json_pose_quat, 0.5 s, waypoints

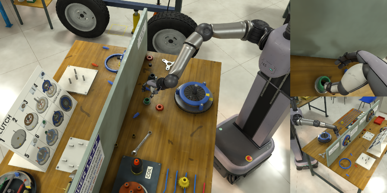R 637 -317 79, 32 -5 -95, 7 -100 7, 46, tips 13 10 104, 20 69 105, 5 68 105, -8 34 56. Base. Camera 1164 490 1244, -34 -53 -78, -84 54 0
{"arm": {"position": [0.637, -0.317, 0.079], "rotation": [0.031, 0.986, 0.039, 0.161], "gripper": 0.046, "thumb": [0.013, 0.010, 0.104], "index": [0.020, 0.069, 0.105], "middle": [0.005, 0.068, 0.105], "ring": [-0.008, 0.034, 0.056]}, "base": [0.000, 0.000, 0.000]}

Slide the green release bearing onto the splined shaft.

{"arm": {"position": [0.638, -0.316, 0.023], "rotation": [0.029, 0.986, 0.042, 0.160], "index": [0.020, 0.068, 0.105]}}
